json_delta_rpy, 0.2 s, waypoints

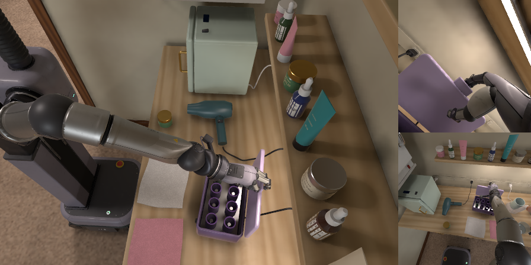R 708 -271 1031, 42 -7 -90, 89 -14 43, 55, tips 13 6 104, 20 73 106, 6 73 105, -8 34 55. Camera 574 -548 1693, -2 55 -84, 100 5 1

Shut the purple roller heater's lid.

{"arm": {"position": {"x": -78.3, "y": 11.4, "z": -27.6}, "rotation": {"roll": -0.7, "pitch": -3.4, "yaw": -11.2}, "thumb": {"thumb_x": 0.1, "thumb_y": -0.2, "thumb_z": 0.0}, "index": {"index_x": -0.1, "index_y": -0.5, "index_z": 0.1}, "middle": {"middle_x": 0.0, "middle_y": 0.2, "middle_z": 0.0}, "ring": {"ring_x": 0.0, "ring_y": 0.4, "ring_z": -0.5}}}
